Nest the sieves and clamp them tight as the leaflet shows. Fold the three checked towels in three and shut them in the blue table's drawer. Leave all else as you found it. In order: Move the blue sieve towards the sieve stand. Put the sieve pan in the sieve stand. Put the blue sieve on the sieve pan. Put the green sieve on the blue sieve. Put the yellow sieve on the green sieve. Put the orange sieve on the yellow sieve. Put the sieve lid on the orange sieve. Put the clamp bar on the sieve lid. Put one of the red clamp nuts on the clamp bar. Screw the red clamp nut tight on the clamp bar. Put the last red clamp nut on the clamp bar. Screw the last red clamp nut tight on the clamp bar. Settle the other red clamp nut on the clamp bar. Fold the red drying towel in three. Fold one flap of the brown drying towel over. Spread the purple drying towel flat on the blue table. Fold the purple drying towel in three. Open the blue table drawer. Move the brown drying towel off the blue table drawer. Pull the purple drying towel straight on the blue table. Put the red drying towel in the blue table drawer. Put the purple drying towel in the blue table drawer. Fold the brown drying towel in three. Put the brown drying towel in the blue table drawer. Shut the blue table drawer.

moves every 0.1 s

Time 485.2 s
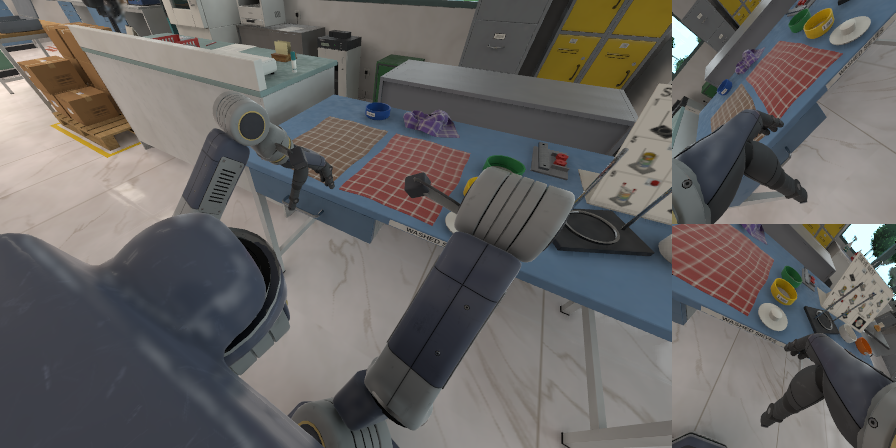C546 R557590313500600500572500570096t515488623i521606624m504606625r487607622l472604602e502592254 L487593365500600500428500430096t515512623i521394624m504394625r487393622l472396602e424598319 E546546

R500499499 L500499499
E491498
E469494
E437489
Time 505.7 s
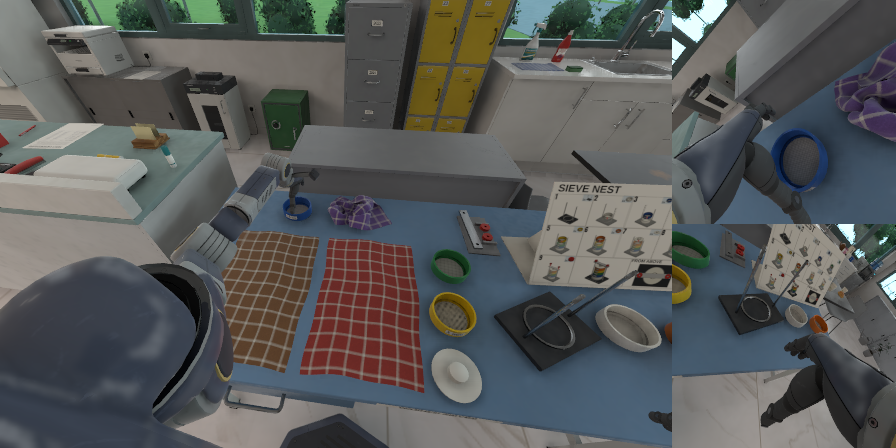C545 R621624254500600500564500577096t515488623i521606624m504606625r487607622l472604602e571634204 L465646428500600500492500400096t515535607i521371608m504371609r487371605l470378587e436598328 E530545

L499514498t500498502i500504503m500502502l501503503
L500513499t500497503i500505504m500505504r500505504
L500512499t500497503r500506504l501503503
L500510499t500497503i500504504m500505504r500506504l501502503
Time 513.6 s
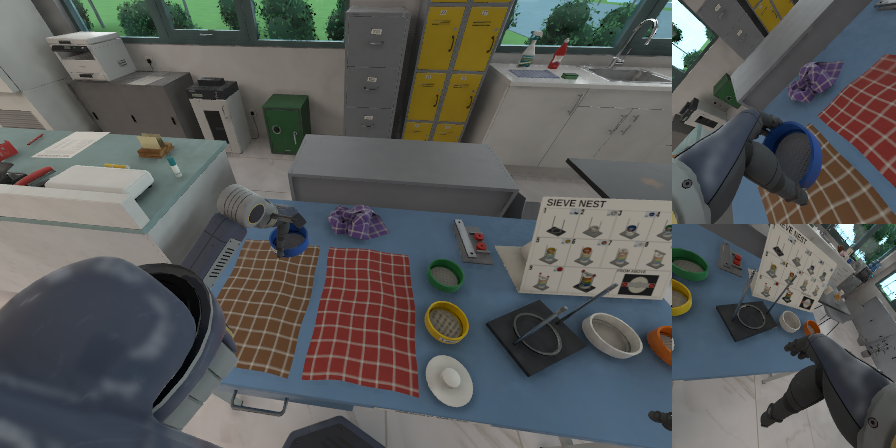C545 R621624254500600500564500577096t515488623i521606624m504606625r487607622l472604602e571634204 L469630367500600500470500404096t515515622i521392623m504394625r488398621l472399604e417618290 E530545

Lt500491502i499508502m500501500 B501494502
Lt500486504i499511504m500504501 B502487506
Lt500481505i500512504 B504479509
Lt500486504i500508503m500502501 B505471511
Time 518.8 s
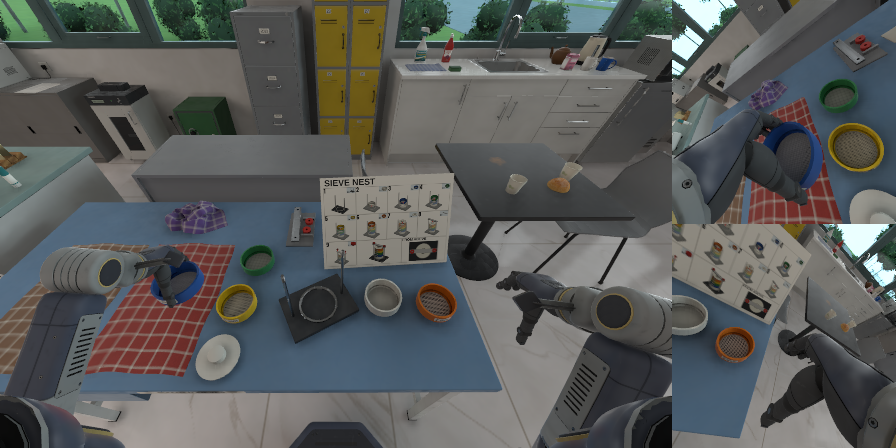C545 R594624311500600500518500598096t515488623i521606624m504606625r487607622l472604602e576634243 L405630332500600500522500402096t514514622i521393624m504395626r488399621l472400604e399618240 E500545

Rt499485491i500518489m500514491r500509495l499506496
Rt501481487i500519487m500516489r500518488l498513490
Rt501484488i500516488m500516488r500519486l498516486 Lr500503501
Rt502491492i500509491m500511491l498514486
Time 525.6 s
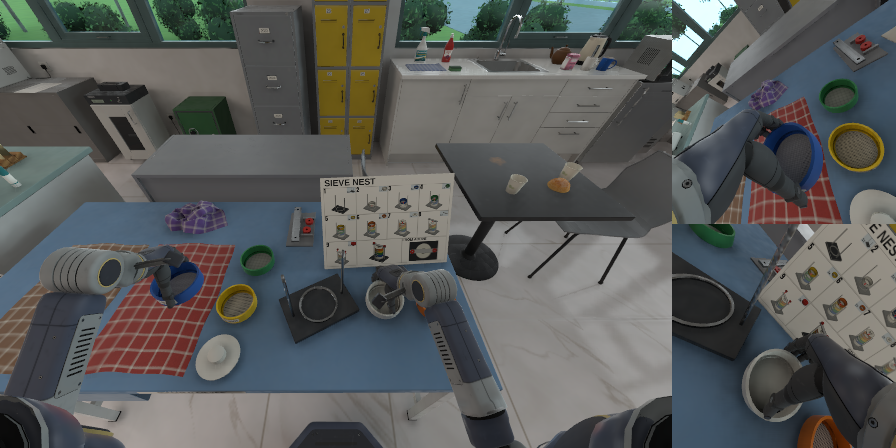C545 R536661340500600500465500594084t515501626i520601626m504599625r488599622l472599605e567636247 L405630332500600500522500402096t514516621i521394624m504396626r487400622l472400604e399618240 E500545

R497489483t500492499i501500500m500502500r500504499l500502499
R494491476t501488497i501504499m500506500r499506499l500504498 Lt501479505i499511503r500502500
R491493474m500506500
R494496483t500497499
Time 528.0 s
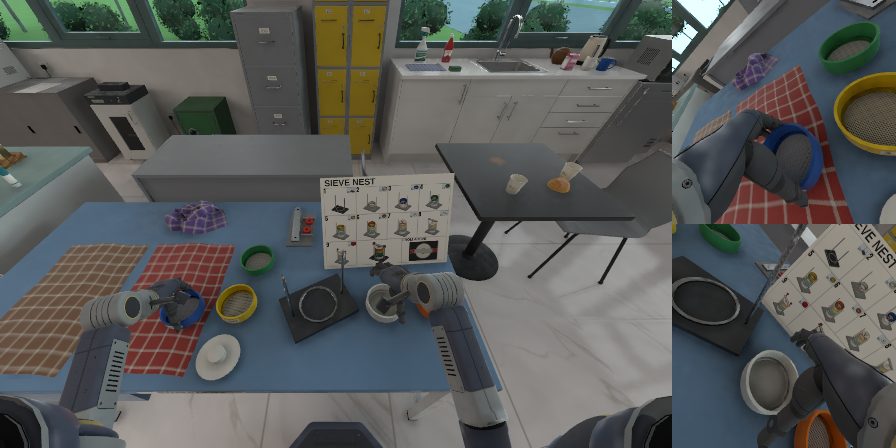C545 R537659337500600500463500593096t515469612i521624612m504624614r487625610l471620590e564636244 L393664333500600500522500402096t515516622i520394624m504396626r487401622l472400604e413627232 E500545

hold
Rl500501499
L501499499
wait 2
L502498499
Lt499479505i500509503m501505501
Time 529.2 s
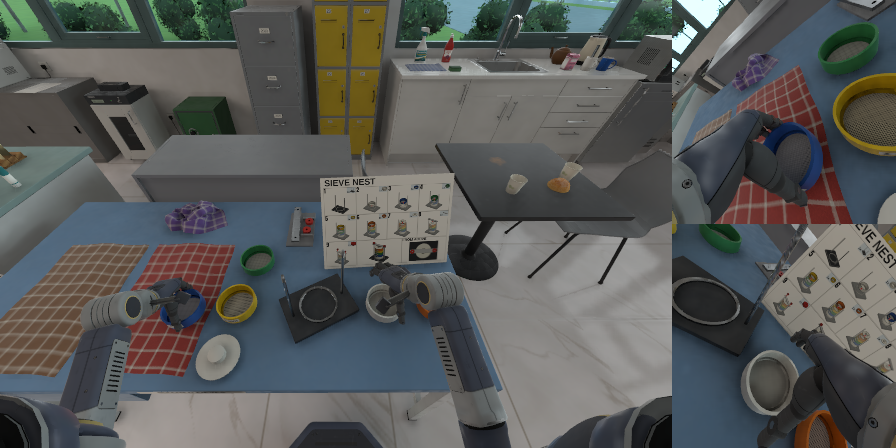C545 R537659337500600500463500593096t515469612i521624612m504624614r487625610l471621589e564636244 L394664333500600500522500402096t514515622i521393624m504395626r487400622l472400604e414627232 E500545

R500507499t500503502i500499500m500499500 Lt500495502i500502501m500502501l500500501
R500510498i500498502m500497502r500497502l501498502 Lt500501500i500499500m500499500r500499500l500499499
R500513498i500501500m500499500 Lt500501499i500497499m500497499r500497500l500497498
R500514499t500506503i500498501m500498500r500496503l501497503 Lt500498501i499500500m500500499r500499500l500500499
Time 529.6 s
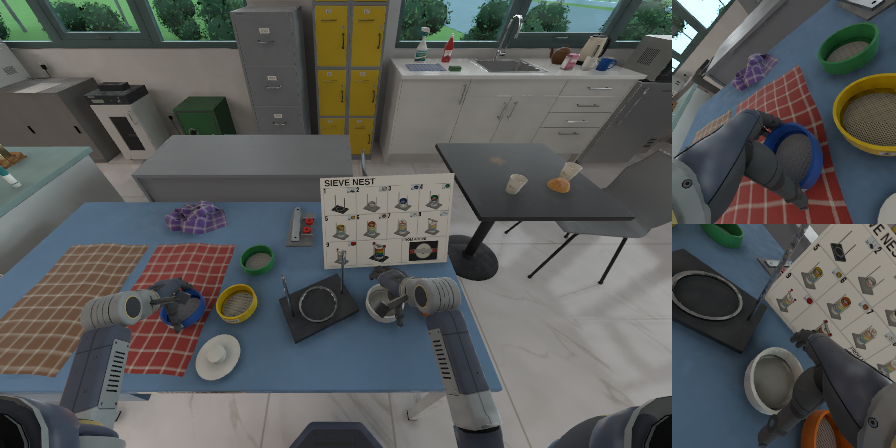C545 R537664337500600500463500593096t515472614i521623613m504622615r487622612l471619591e560637242 L394664333500600500522500402096t514518621i521392623m504394626r487399622l473401605e414627232 E500545

R501513499t500503502i500496504m500496504r500497503l500497503 Lt500500499i500498499m500498499r500497500l499495497
R501510499i500496503m500497503r500496503l500497503 Lm500497498r500491498l499492496
R501507499t500501500i500496503m500497503 Lt500508496i500488493m500488493r500485493l499482487
R501504499t500501501i500498501m500501500 Lt501511493i500487491m500487491r500484491l499485489
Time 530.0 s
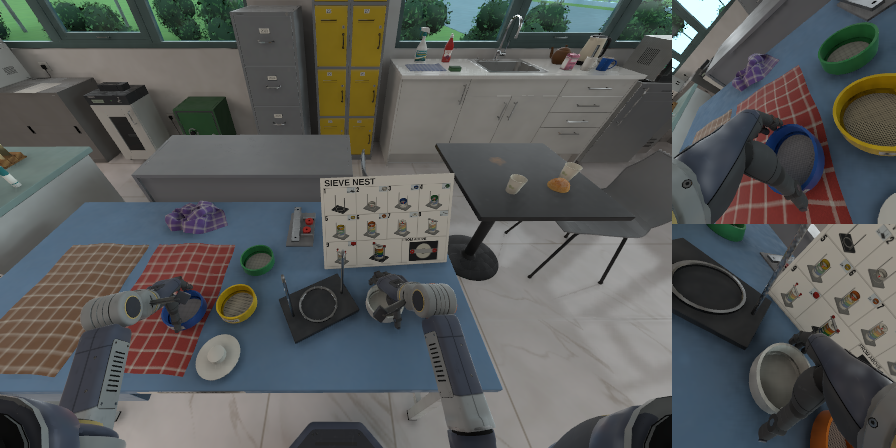C545 R537668337500600500463500593096t515476616i521619616m504619617r487618615l472615594e557637240 L394664333500600500522500402096t514520619i521390623m504389623r487389619l472394601e414627232 E500545

R501502499t500502501i500497502m500498501 Lt505509494i500489492m500490493l500491493
Rt500499500i500499501 Lt502505496i500495495
Rt500503501i500499501 Lt500501499i500498498l499496496
Rt500510504i500495502m500497501 Lt498499500r501499499l499496496
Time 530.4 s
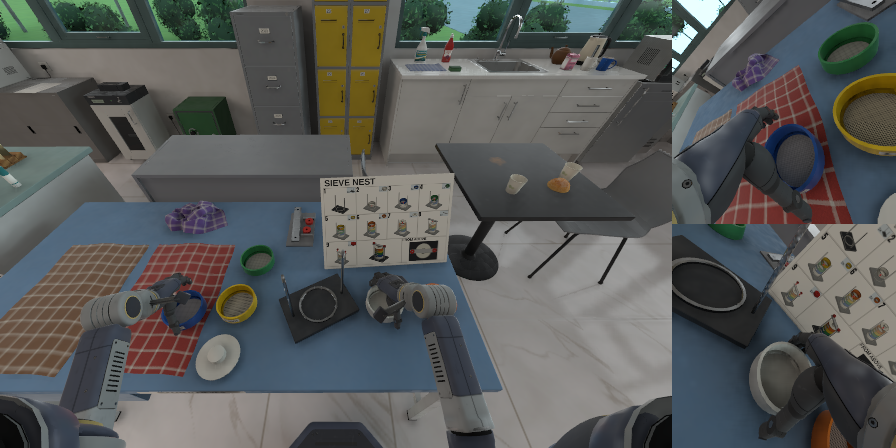C545 R537669337500600500463500593096t515477617i521617617m504617618r487618615l472615594e557637240 L394664333500600500522500402096t517528614i521379615m504379616r487379613l472385595e414627232 E500545

Rt500501501i500496503m500497503r500496503l500496503
Rt500501501i500497502m500497503r500495503l500495504
Ri500497502m500496503r500495503l500495504
Rt500501501i500495503m500495503r500494503l500495504
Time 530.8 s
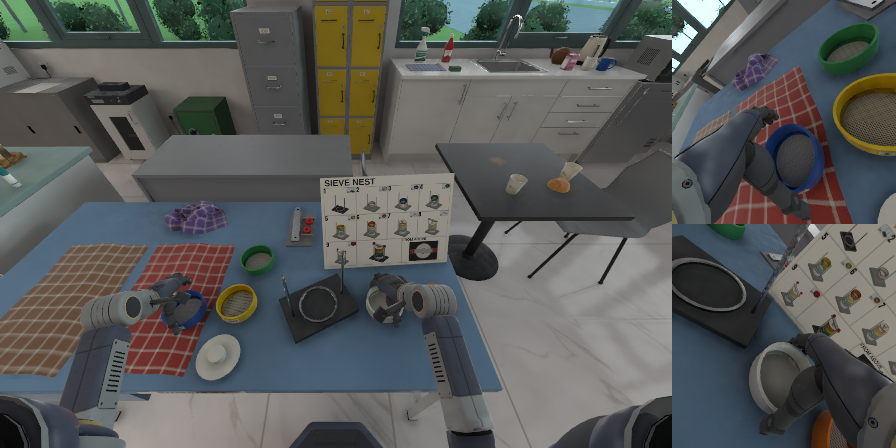C545 R537669337500600500463500593096t515481619i521613620m504614621r487614618l472611598e557637240 L394664333500600500522500402096t516527614i521379615m504379616r488378612l472385594e414627232 E500545

Rt500502501m500495503r500495503
Rt500502502i500495503m500495503r500495502l500493504
Ri500499500m500494501r500495501
Rt501500500m500494501r500496501
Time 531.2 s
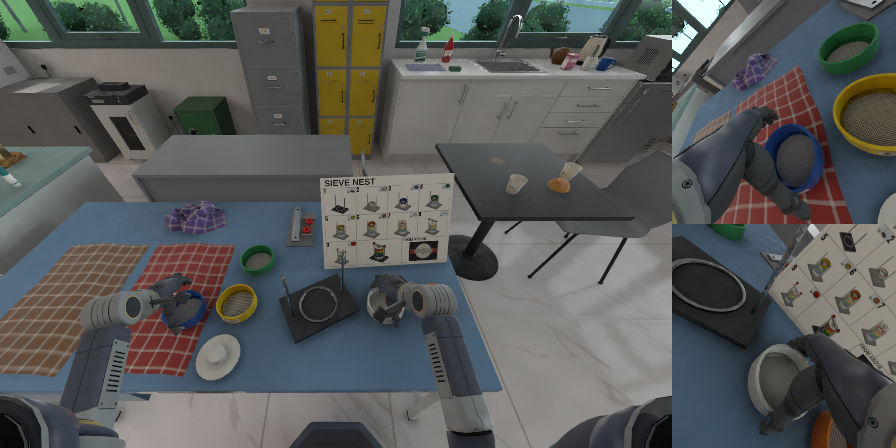C545 R537669337500600500463500593096t514480620i521612622m504606625r487606621l472602603e557637240 L394664333500600500522500402096t516527614i521379615m504379616r488378612l472385594e414627232 E500545

Rr500494500l500501500
Rm500494500r500494500
Rr500495500
Rm500495500r500494500l501498501
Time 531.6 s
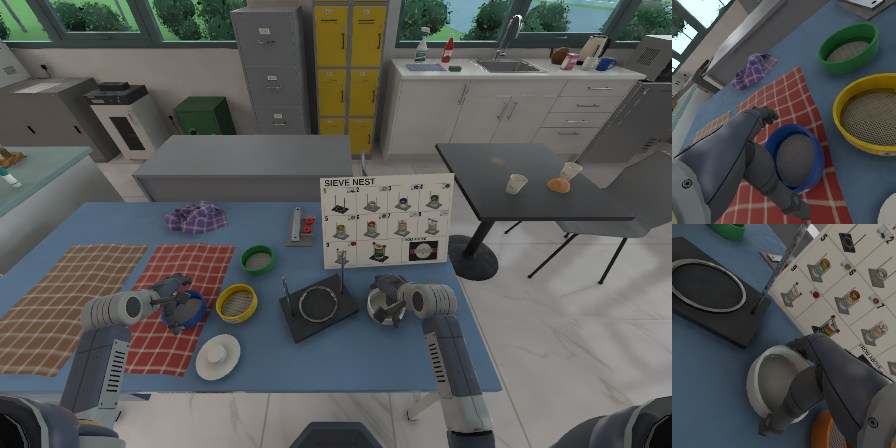C545 R537669337500600500463500593096t516480619i521610623m504600625r487598621l472603603e557637240 L394664333500600500522500402096t516527614i521379615m504379616r488378612l472385594e414627232 E500545

Rt499510503i500493503m500499500r500499500l501495503
Rt499518505i500489504m500497501
Rt499523505i500486504m500495500
Rt500519504m500492500r500497501
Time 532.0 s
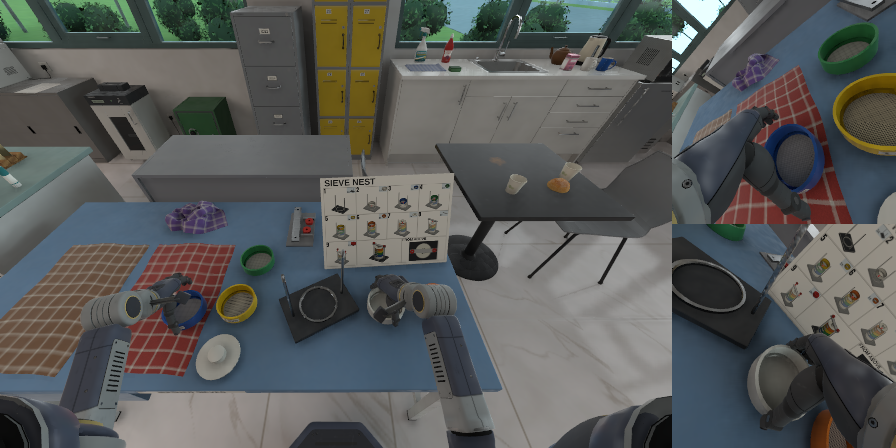C545 R537669337500600500463500593096t516486621i521609623m504603625r487599621l473597606e557637240 L394664333500600500522500402096t516527614i521379615m504379616r488378612l472385594e414627232 E500545

Ri499485505m500491501r500495501
Rt499515503m500490501r501493501
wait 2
R500500499
R500497499
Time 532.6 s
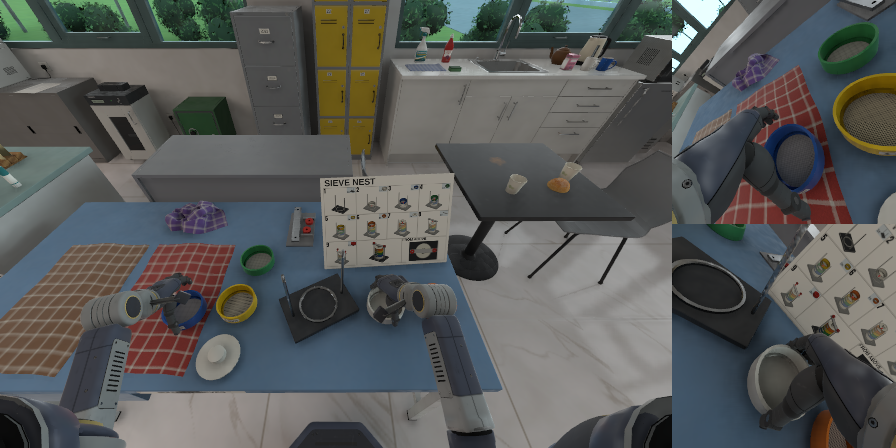C545 R537669337500600500463500593096t516486621i521609623m504602625r487598622l473597606e557637240 L394664333500600500522500402096t516527614i521379615m504379616r488378612l472385594e414627232 E500545

R500493499
R500488498
R499486494
R497486489
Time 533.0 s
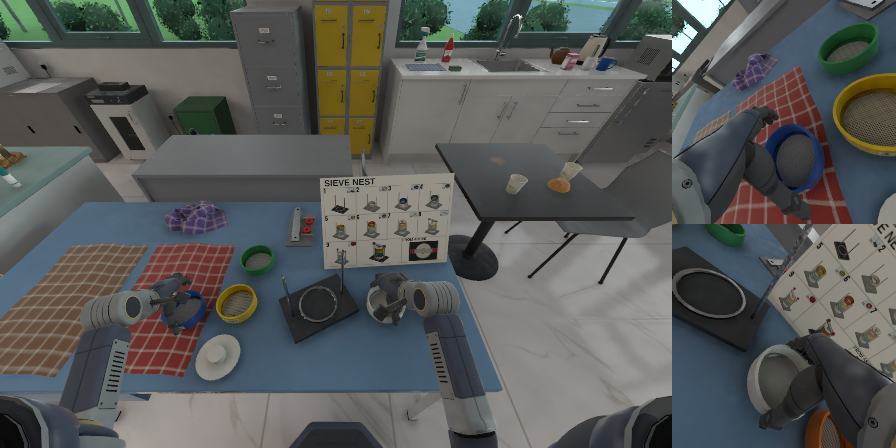C545 R536664336500600500463500593096t517486621i521609623m504602625r487598622l473597606e557637240 L394664333500600500522500402096t516527614i521379615m504379616r488378612l472385594e414627232 E500545

R493487483t497515503r501495501
R489490477500499500500
R483493473e453492474
R478495472500498500500e454488473
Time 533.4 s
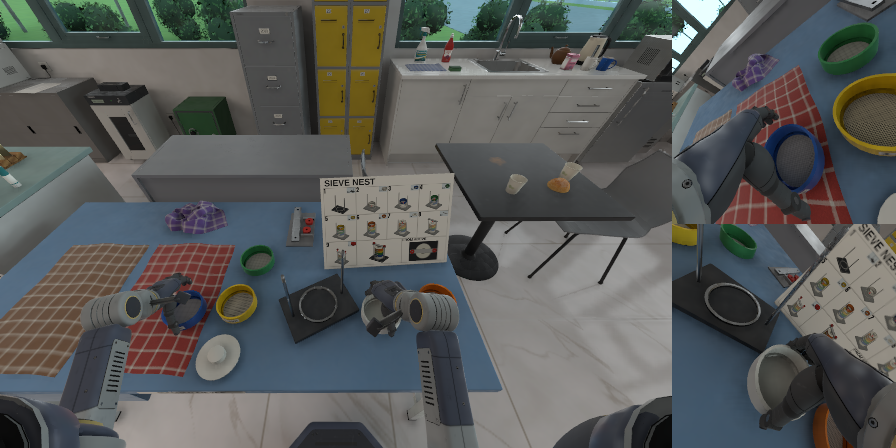C545 R530660326500600500462500592096t516485621i521609623m504602625r487598622l473597606e543635232 L394664333500600500522500402096t516527614i521379615m504379616r488378612l472385594e414627232 E500545

R473496475500497500500
R470498479500497500500
R468499483500496500500
R466499485500496500500
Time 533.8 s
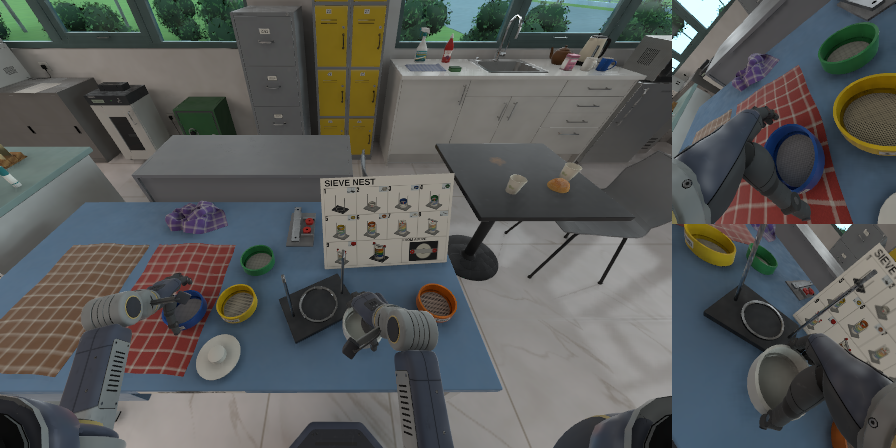C545 R516659318500600500457500590096t516485621i521609623m504602625r487598622l473597606e532631222 L394664333500600500522500402096t516527614i521379615m504379616r488378612l472385594e414627232 E500545

R467500489500496500500t496515503m501490501r501496500
R468500495500497500500
R471500503500498500500
R475500511
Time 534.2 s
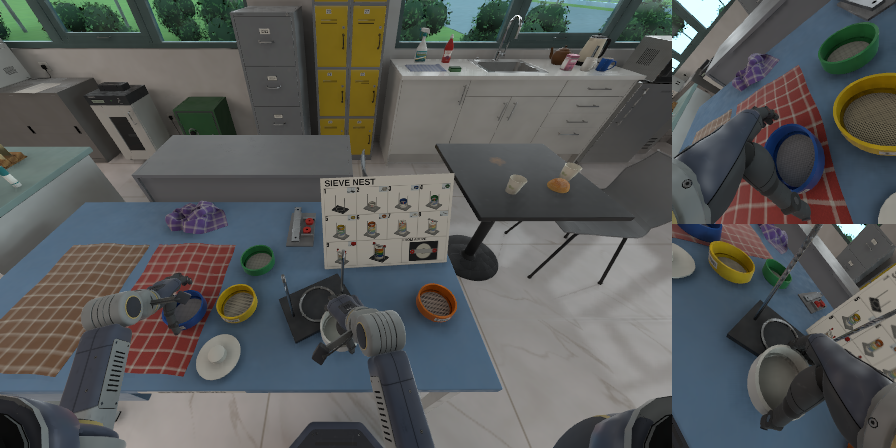C545 R502660317501600500453500588096t515485621i521609623m505602626r488598622l473597606e533631222 L394664333500600500522500402096t516527614i521379615m504379616r488378612l472385594e414627232 E500545

R478501517500499501500
R480501520
R483500521t498514503r501495501
R485500521
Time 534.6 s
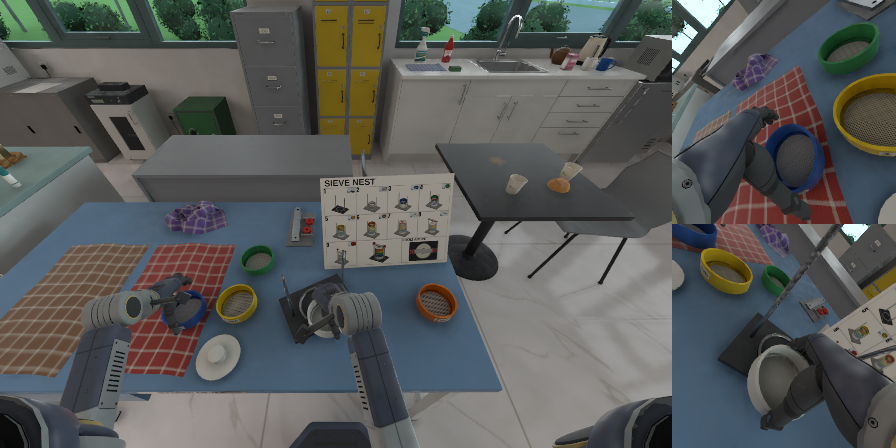C545 R494660326500600500453500588096t515485621i521609623m505602626r488598622l473597606e527631231 L394664333500600500522500402096t516527614i521379615m504379616r488378612l472385594e414627232 E500545

R487500519
R490500518
R492499517
R493499514t499514503
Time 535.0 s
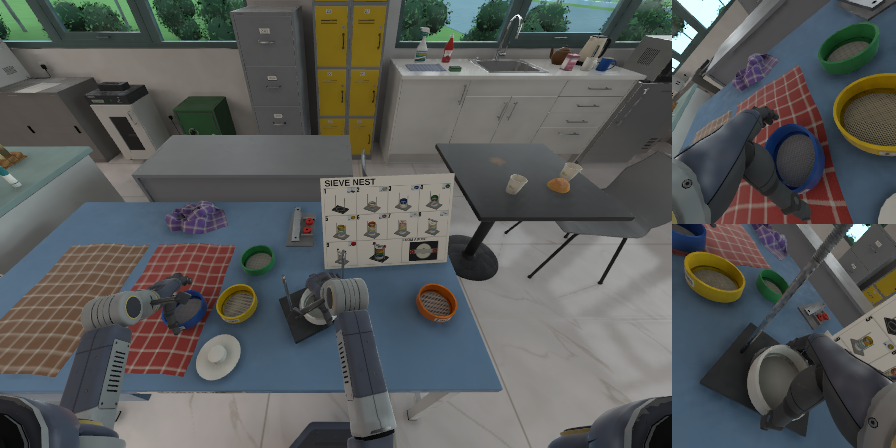C545 R490661333500600500453500588096t515485621i521609623m505602626r488598622l473597606e517627238 L394664333500600500522500402096t516527614i521379615m504379616r488378612l472385594e414627232 E500545

R495500509
R497500505
R499499502
hold
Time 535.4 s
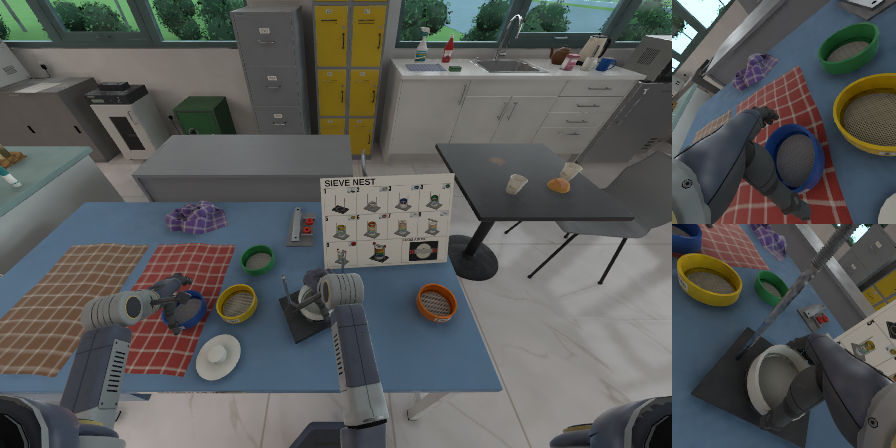C545 R488661336500600500453500588096t515485621i521609623m505602626r488598622l473597606e514625240 L394664333500600500522500402096t516527614i521379615m504379616r488378612l472385594e414627232 E500545

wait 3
Rt499513503m500490501
R501500500
R500501500
R500502501
R500503501
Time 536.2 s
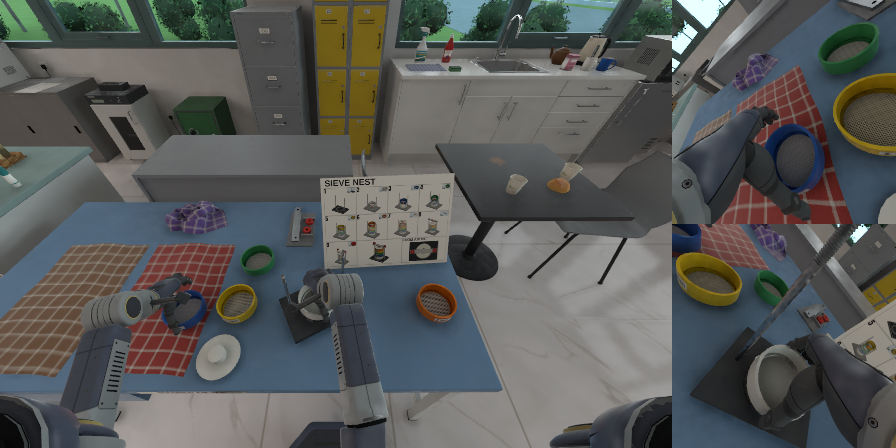C545 R488661337500600500453500588096t516485621i521609623m504602626r488598622l473597606e514625240 L394664333500600500522500402096t516527614i521379615m504379616r488378612l472385594e414627232 E500545

R500503501
R500503500
R501503499
R501504499
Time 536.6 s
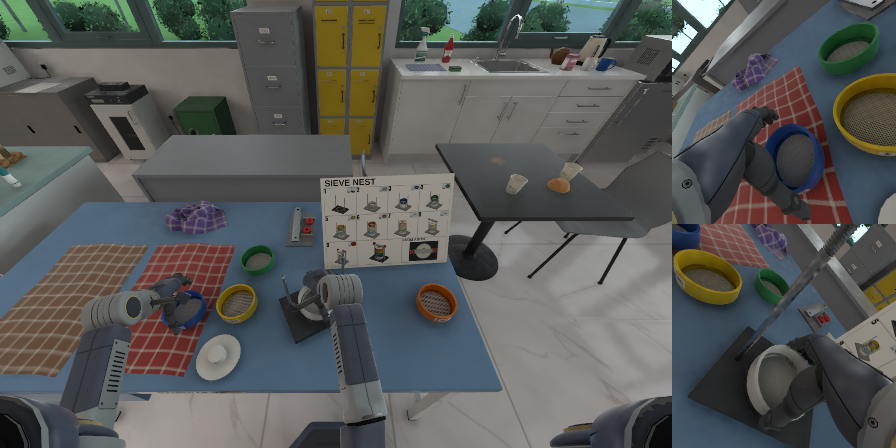C545 R487663337500600500453500588096t516485621i521609623m504602626r488598622l473597606e515626240 L394664333500600500522500402096t516527614i521379615m504379616r488378612l472385594e414627232 E500545

R501504499
R501504499
R501503499
R501503499
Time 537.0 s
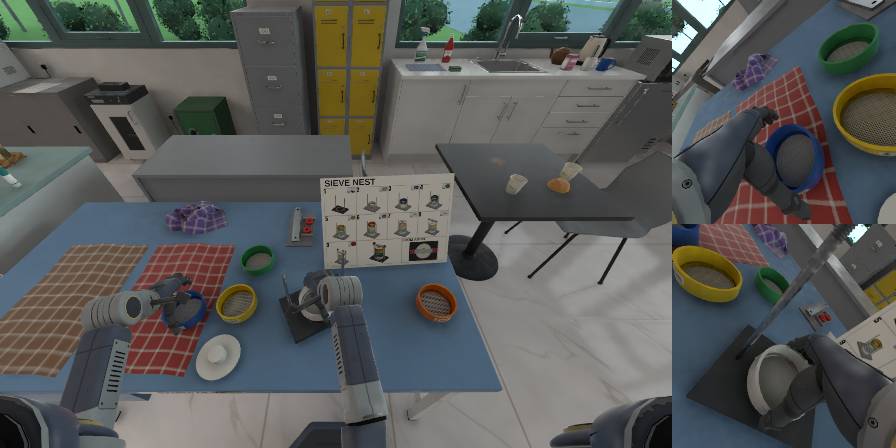C545 R487665337500600500453500588096t516485621i521609623m504602626r488598622l473597606e515626241 L394664333500600500522500402096t516527614i521379615m504379616r488378612l472385594e414627232 E500545

R501502499
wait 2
Rt499507502i499492503m500495501r500498500
Rt500501500i500499500m500500501r500500501l500501500
Rt500499499i500501499m500501500r500502500l500501499
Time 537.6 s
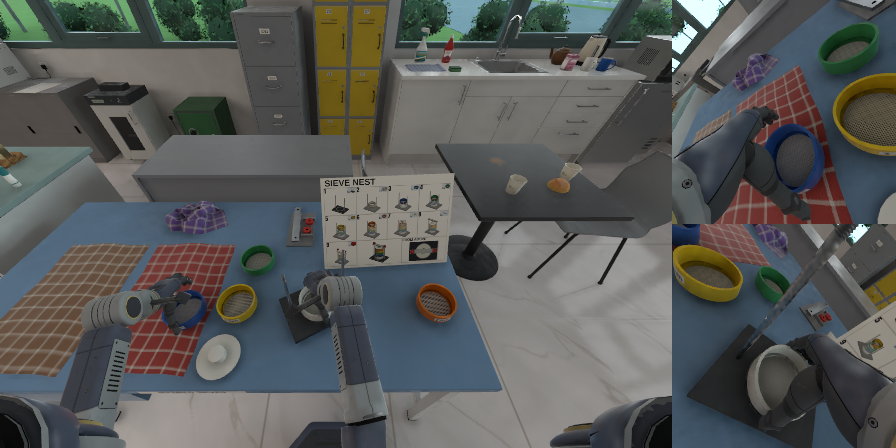C545 R487665338500600500453500588096t516484621i521609623m504603626r487599622l473597606e515626241 L394664333500600500522500402096t516527614i521379615m504379616r488378612l472385594e414627232 E500545

Rt500497498i500502498m500502499r500503500l500502499
Rt500496498i500504498m500504499r500504500l500504498
Rt499494497i500508495m500512494r500512497l500509495
Rt499492495i500508495m500513493r500517492l500516489
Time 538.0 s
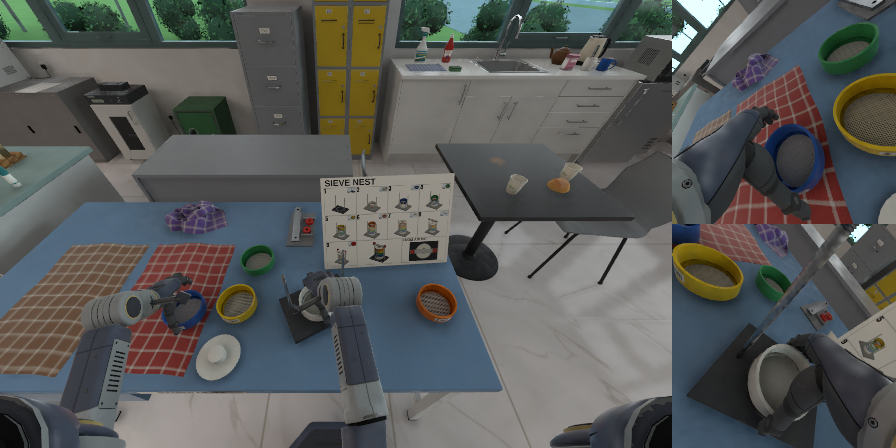C545 R487665337500600500453500588096t516479618i521614620m504609624r487605622l473602603e515626240 L394664333500600500522500402096t516527614i521379615m504379616r488378612l472385594e414627232 E500545

Rt499496497m500510493
Rr500508495l499508493
hold
Rm500501500
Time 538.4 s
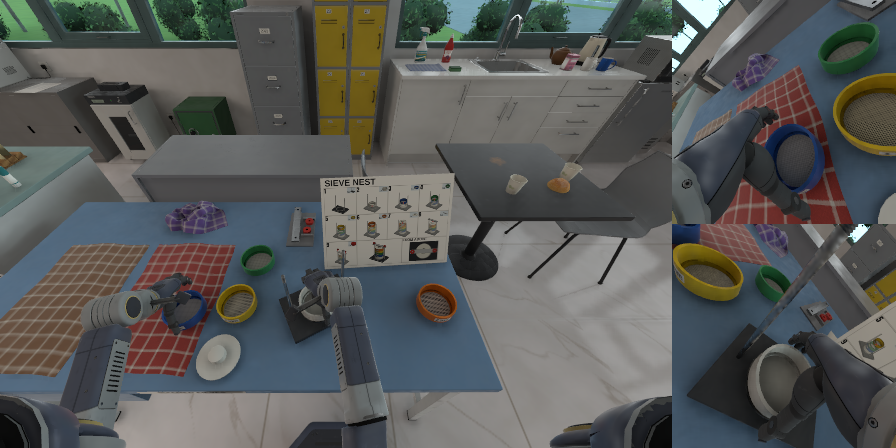C545 R487665337500600500453500588096t515475615i521619616m504619617r487620614l472614595e515626240 L394664333500600500522500402096t516527614i521379615m504379616r488378612l472385594e414627232 E500545

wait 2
R500498499
R500495499
R501489499
R502485499
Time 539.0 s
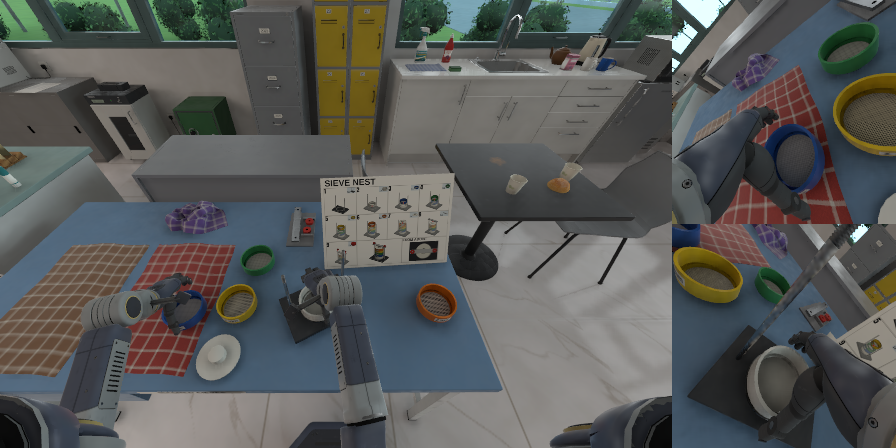C545 R487664337500600500453500588096t515475615i521619616m504619617r487620614l472613595e514625240 L394664333500600500522500402096t516527614i521379615m504379616r488378612l472385594e414627232 E500545

R502483496
R504483492
R508485485
R512489478e515509486
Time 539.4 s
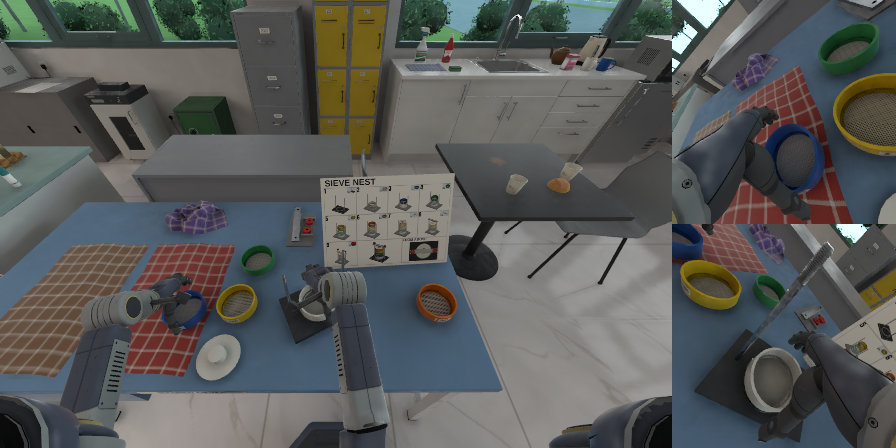C545 R489656334500600500453500588096t515475615i521619616m504619617r487620614l472613595e514625238 L394664333501600500522500402096t516527614i521379615m504379616r488378612l472385594e414627232 E500545

R516493471 L501499499
R519496466
R521497466
R525498469
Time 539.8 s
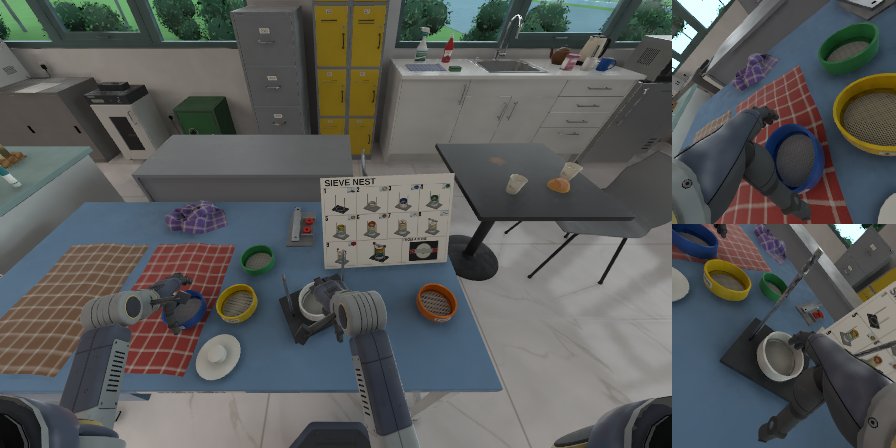C545 R495654323499600501453499588096t515475615i521619616m504619617r487620614l472614595e529631229 L394664333500600500522500402096t516527614i521379615m504379616r488378612l472385594e414627232 E500545

R530498476
R534498483
R540498491
R544498497e496497494
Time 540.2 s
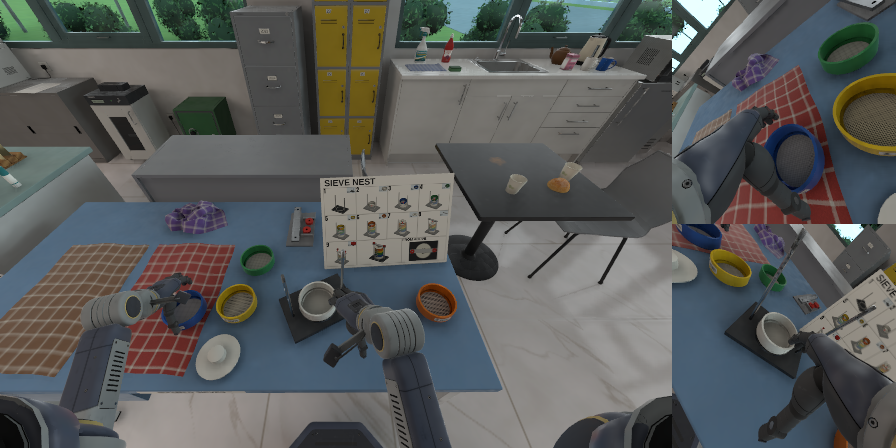C545 R511653314499600501453499588096t515475615i521619616m504619617r487620614l472614595e537632222 L394664333500600500522500402096t516527614i521379615m504379616r488378612l472385594e414627232 E500545

R547498502e497500503
R548498504e501503510
R548498506500501499500e506506515
R547499509500502499500t500499499m500501499r500501499l499503497e511507518
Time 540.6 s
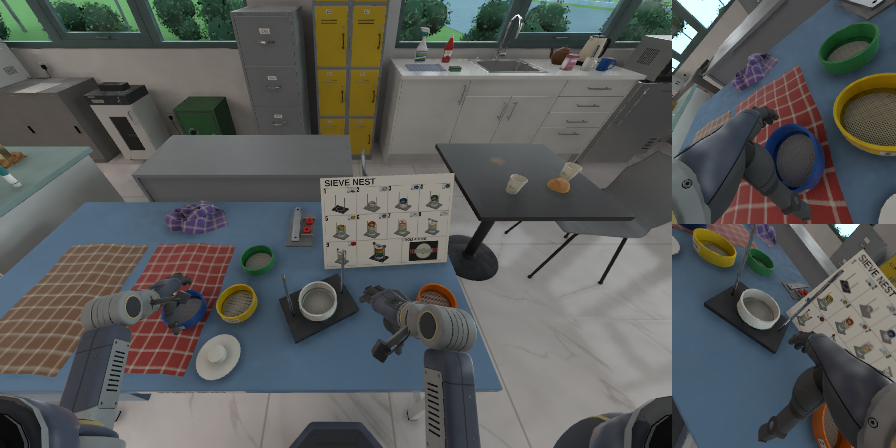C545 R531652316500600501453499588096t515475615i521619616m504619617r487620614l472614595e537633225 L394664333500600500522500402096t516527614i521379615m504379616r488378612l472385594e414627232 E500545

R545500513500504500500
R544501517500507500500t500498499i500501499m500501499r500501499
R543502520500508500500
R542502522500509500500t500498499i500502498m500501499r500501499l499504497
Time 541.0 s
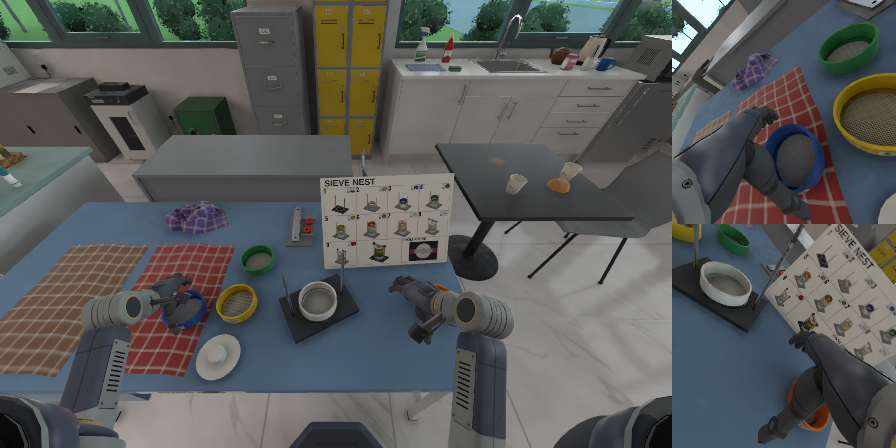C545 R550652323500600500461500592096t515473614i521620615m504620616r487621613l472614595e546636234 L394664333500600500522500402096t516527614i521379615m504379616r488378612l472385594e414627232 E500545

R541502523500510500500i500501499m500501499r500501499
R541503523500510500500i500501499m500502499r500502499l499504496
R537502521500508500500l500502498
R532501517500507499500
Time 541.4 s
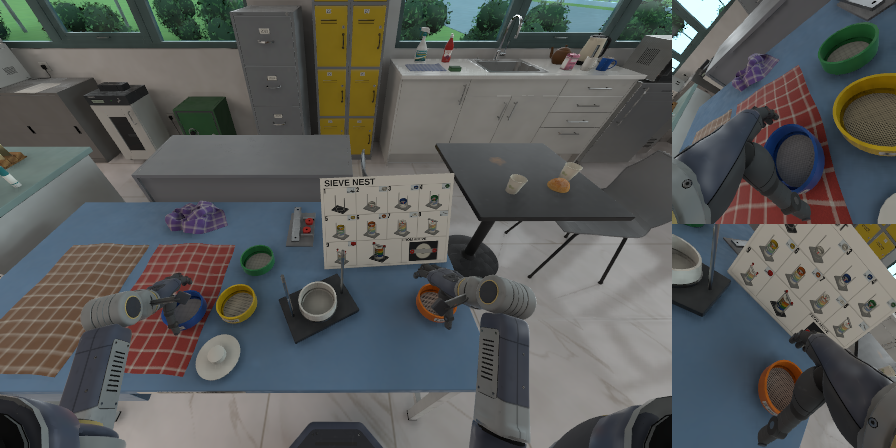C545 R567653333499600500474500597096t515472614i521621614m504622615r487623612l471619591e560637243 L394664333500600500522500402096t516527614i521379615m504379616r488378612l472385594e414627232 E500545

R522501512501505499500
R513501507501503500500
R506500502
hold
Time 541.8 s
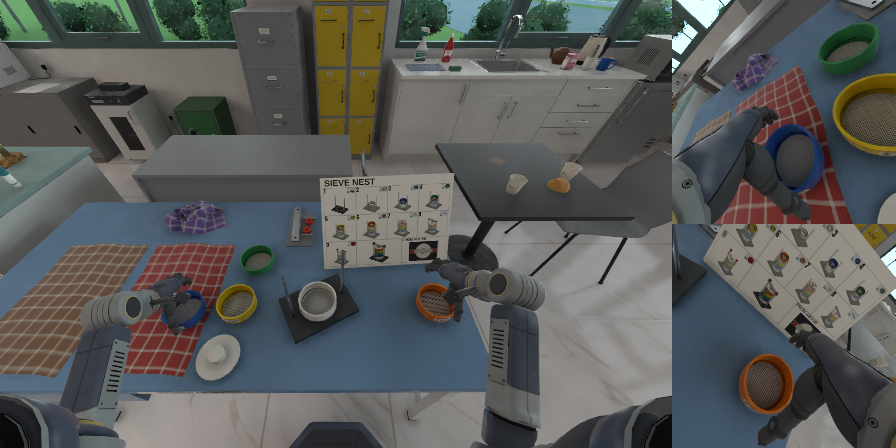C545 R574654337500600500479500598096t515472614i521621614m504622615r487623612l471619591e564636246 L394664333500600500522500402096t516527614i521379615m504379616r488378612l472385594e414627232 E500545

hold
hold
L500500499
L501501499t499499500r500501501l500498499
L501503499t500496502i500502501m500501500
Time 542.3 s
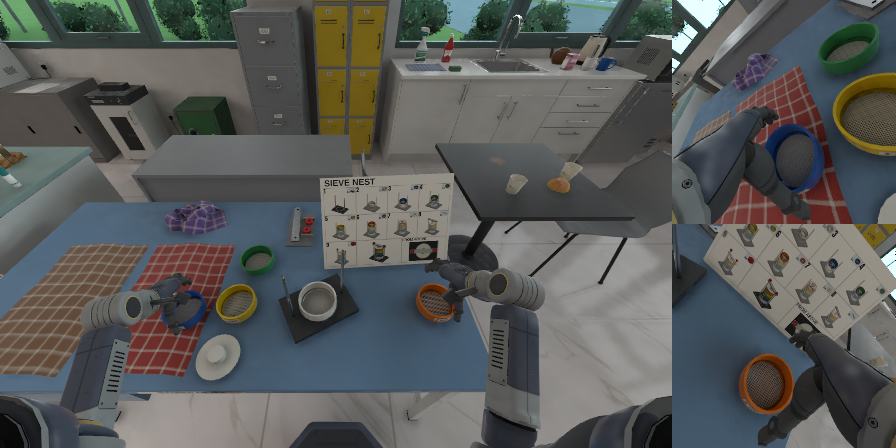C545 R574654337500600500479500598096t515472614i521621614m504622615r487623612l471619591e564636245 L394664333500600500522500402096t515527614i521379615m504379616r488378612l472384593e414627232 E500545

L501504498t500498501i500503502m500502502r500503502l499500500
L501506498t500496502i500502501m500501500l500501501
L502507498t500499501i500502502m500502502r500502502
L502506498t500499501i500501500m500501500l500501501
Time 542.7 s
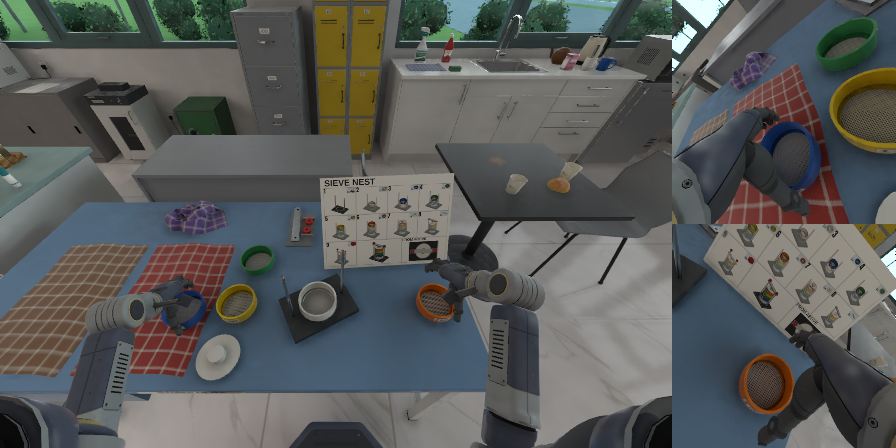C545 R574654337500600500479500598096t515472614i521621614m504622615r487623612l471619591e564636245 L394667332500600500522500402096t515523616i521382616m504381617r488381614l472384593e415628232 E500545

L501505498t500493503i500504502m500502501e500500499
L501503499500500501500t500500499i500501501m499500500
L500502499t500495502i500503502m500501501
Lt500502499i500498499m500499500
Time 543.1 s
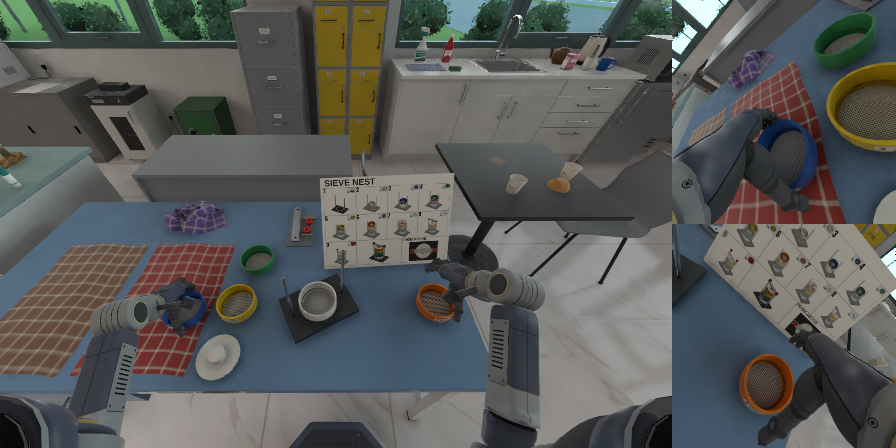C545 R574654337500600500479500598096t515472614i521621614m504622615r487623612l471619591e564636245 L394669332500600500522500402096t515520617i521385618m504382618r488381615l472385594e416628231 E500545

Lt500504499i500498499m500500501
hold
hold
Lt500496502i500505503m500506503r500506504l500505504
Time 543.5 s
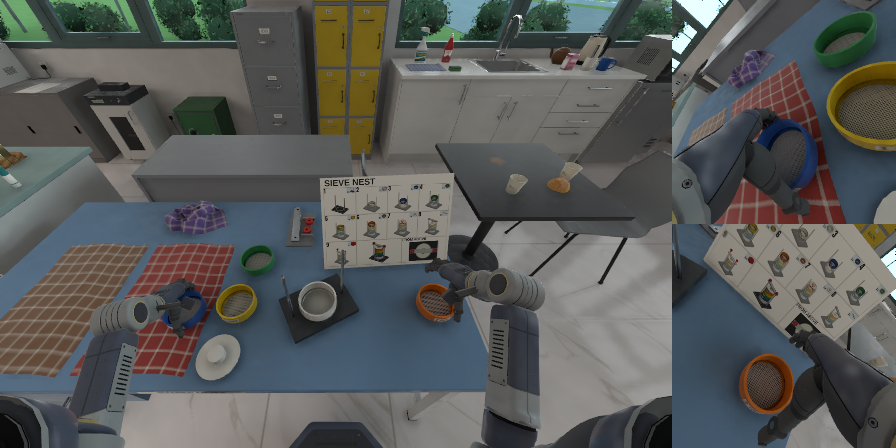C545 R574654337500600500479500598096t515472614i521621614m504622615r487623612l471619591e564636245 L394669332500600500522500402096t515523617i521383617m504382618r488381615l472385594e416628231 E500545

Lt500495503
Li500505503m500505503r500506504l500505504
Li500504503m500504503r500507503l500505503
Li500504503m500504503r499507503l500504503
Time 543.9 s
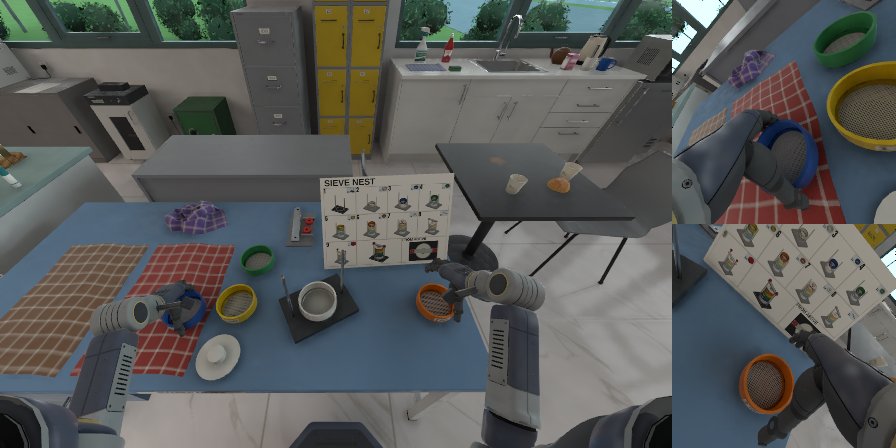C545 R574654337500600500479500598096t515472614i521621614m504622615r487623612l471619591e564636245 L394669332500600500522500402096t515519620i521388621m504389623r488391620l472393600e416628231 E500545

Lt500499501i500501501m500505503r499506502l500506504
Lt500499500i500500499m500505502r500505501l500504503
Lt500499500m500506501r500505500l501504502
Lm500505500r500504500l501503502
